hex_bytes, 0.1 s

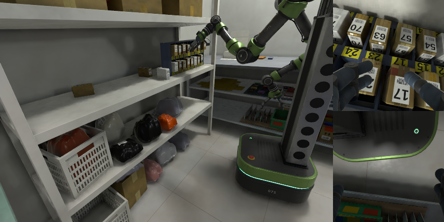R 827 589 1250, 0 100 0, -91 0 41, 126, tips 0 -75 146, 12 74 147, -12 74 147. L 185 106 1369, -56 68 48, -57 11 -82, 45, tips 0 31 145, 12 -30 146, -12 -31 147. Base. Camera 1114, -2 41 91, 100 6 0

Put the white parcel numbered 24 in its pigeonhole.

80080080080080080000080080080080080080080080080080B88B7FE86E7C56A8A54800800800800800800800800800800800800
